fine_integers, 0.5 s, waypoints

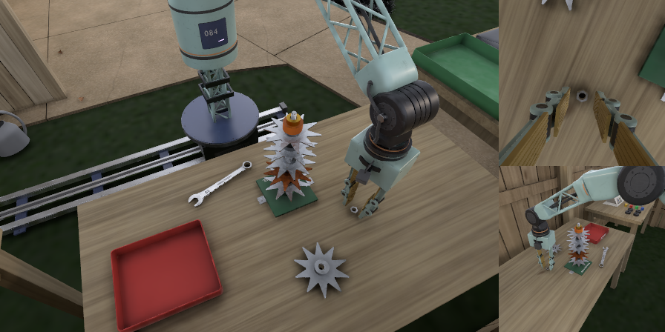R 1092 80 41, 0 0 -100, -96 -28 0, 42. Camera 1362 -327 741, -58 21 -79, 39 92 -4
109244,7989,4120,-25081,18859,-6,4162

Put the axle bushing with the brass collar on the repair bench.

107388,6175,22969,-25096,18875,35,6762
